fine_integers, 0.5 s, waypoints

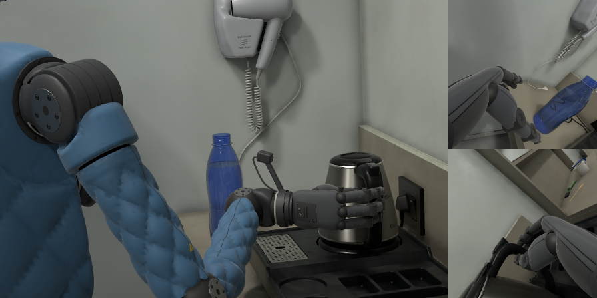R 507 -464 158, 86 -51 0, -51 -86 0, 13, tips 16 32 123, 25 61 125, 6 62 124, -14 59 121. L 452 30 122, 63 -68 -37, -73 -68 0, 96, tips 17 13 121, 29 -106 123, 6 -107 125, -18 -107 121. Camera -579 -1041 483, 76 63 -19, 63 -78 -7
50700,-46358,15771,19236,-5225,19227,1335,1626,3176,12330,2480,6140,12481,560,6182,12376,-1367,5930,12128,45182,3000,12227,20972,-9121,14153,9600,1650,1287,12139,2909,-10625,12339,560,-10708,12458,-1798,-10682,12068

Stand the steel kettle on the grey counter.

50783,-46323,16777,19033,-6080,20041,0,2085,6574,10776,2284,3988,11597,560,5419,12023,-1368,5348,11957,45153,3015,12240,20968,-9124,14153,9600,1664,1296,12136,2854,-10576,12330,560,-10731,12454,-1762,-10680,12072
